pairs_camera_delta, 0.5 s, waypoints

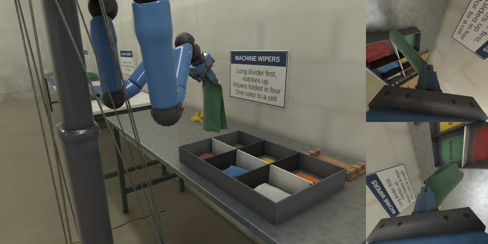R 133 -180 1153, 57 56 61, -60 79 -16, 3. L 79 -202 1242, 79 61 6, 60 -78 16, 2. Base. Camera 512, -5 -96 -29

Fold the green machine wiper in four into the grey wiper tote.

R: position x=+9 y=+9 z=-25 rotation rx=-0.1 ry=+0.3 rz=-0.6 grip=-3 | L: position x=+8 y=+9 z=-25 rotation rx=+0.2 ry=+0.2 rz=-0.7 grip=-2 | base forward=+0 left=+0 turn_left=+0.0
